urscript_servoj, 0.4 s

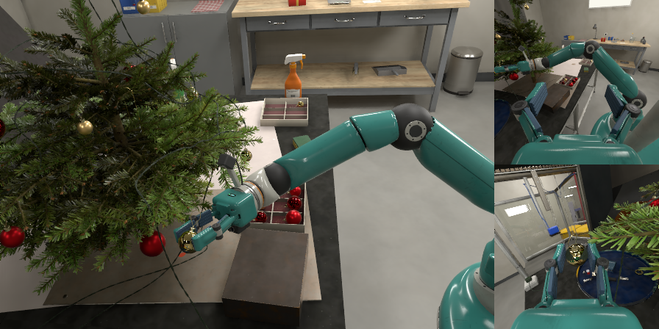R joints -6 45 74 101 49 64, 714 11 1201, 56 83 10, 82 -52 -24, 38. L joints 12 -40 137 69 75 77, 252 100 1298, 40 -91 -7, -91 -40 -5, 96. Torso joints 543. Camera 520 467 1690, 15 -80 -58, -99 -13 -8
servoj([-0.1060, 0.7822, 1.2962, 1.7591, 0.8610, 1.1154]) # right
rq_move(153) # right
servoj([0.2140, -0.6983, 2.3990, 1.2029, 1.3019, 1.3408]) # left
rq_move(0) # left
set_torso([0.543])

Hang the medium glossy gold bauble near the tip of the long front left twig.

servoj([-0.0861, 0.8089, 1.2292, 1.7132, 0.8702, 1.1721]) # right
rq_move(161) # right
servoj([0.2151, -0.6983, 2.3990, 1.2029, 1.3031, 1.3405]) # left
